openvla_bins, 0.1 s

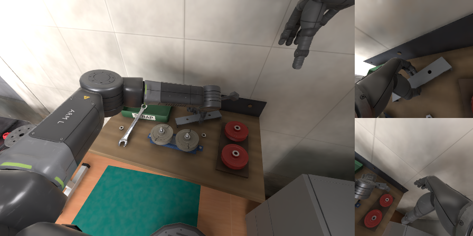R 250 -150 339, 2 68 73, 24 -71 66, 96, tips 15 -12 123, 21 106 124, 4 106 125, -13 107 122, -28 104 102. L 96 -7 699, 1 68 73, 23 71 -66, 37, tips 15 -19 124, 23 -71 125, 6 -71 126, -10 -42 56, -22 -42 51. Base. Head 14 46. Camera 1415, -2 -68 -73

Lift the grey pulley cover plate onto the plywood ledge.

128 128 128 128 128 128 255 128 128 128 128 128 128 128 128 128 128 128 128 128 128 128 128 128 128 128 128 128 104 128 128 128 128 127 128 128 127 128 128 128 128 128 128 128 128 128 128 128 128
